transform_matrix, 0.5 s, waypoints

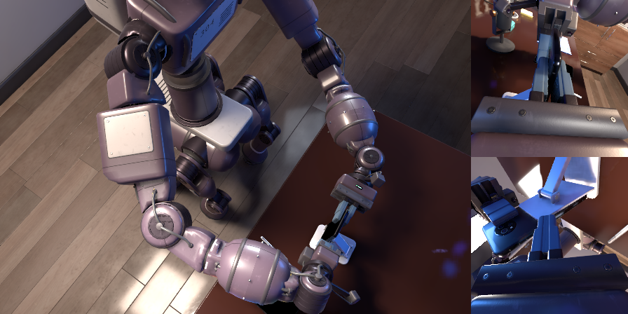R 705 -290 128, -18 76 -63, -10 -65 -75, 0. L 705 -214 154, 8 -100 0, -98 -8 20, 9. Camera 766 -604 1217, -32 33 -89, 82 57 -8
right matrix: 0.978 -0.098 -0.182 0.705 0.075 -0.650 0.756 -0.290 -0.192 -0.754 -0.629 0.128; gripper: 0.000
left matrix: 0.196 -0.977 0.082 0.705 0.016 -0.080 -0.997 -0.214 0.980 0.197 0.000 0.154; gripper: 0.009

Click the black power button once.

right matrix: 0.977 -0.099 -0.188 0.706 0.080 -0.649 0.756 -0.298 -0.197 -0.754 -0.627 0.129
left matrix: 0.202 -0.977 0.072 0.705 0.014 -0.071 -0.997 -0.216 0.979 0.203 -0.001 0.154; gripper: 0.006
